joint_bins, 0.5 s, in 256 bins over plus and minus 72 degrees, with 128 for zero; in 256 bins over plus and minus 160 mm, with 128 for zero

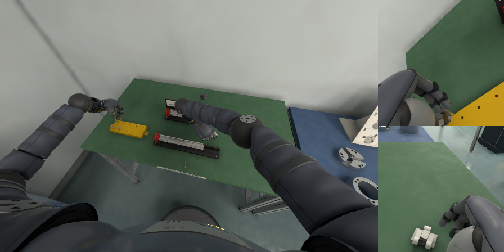R joints 68 -13 -103 35 69 -110 -161, 538 -56 38, 28 -32 -91, -74 -67 1, 29, tips 15 17 124, 15 77 126, 7 44 74, -10 41 66, -21 39 59. L joints 17 56 -17 92 53 -56 4, 558 435 89, 2 4 -100, -99 12 -2, 0, tips 15 -40 125, 24 -57 126, 7 -53 125, -10 -41 61, -21 -40 55. Torso joints 769. Base. Head 7 54. Camera 123 9 651, 59 7 -81, 12 -99 0

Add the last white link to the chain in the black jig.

124 124 126 115 126 133 121 47 128 134 128 128 120 128 128 128 128 128 128 128 128 128 128 128 128 128 128 128 128 128 0 128 128 128 128 128 128 128 128 128 128 128 128 128 128 128 128 128 128 128 128 128
